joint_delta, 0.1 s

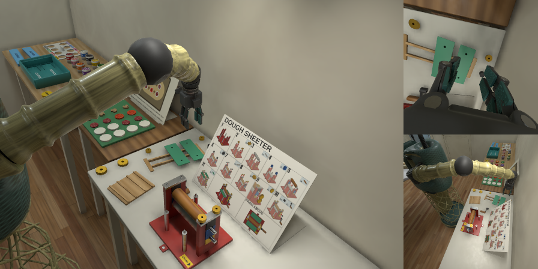R joints 112 -6 47 70 -51 -58 -39, 829 204 141, 5 1 -100, 99 11 5, 54. Torso joints 717. Base. Camera 341 -882 913, 36 73 -58, 91 -42 3

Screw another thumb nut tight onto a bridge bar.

R448471509397491474402503 B500500500
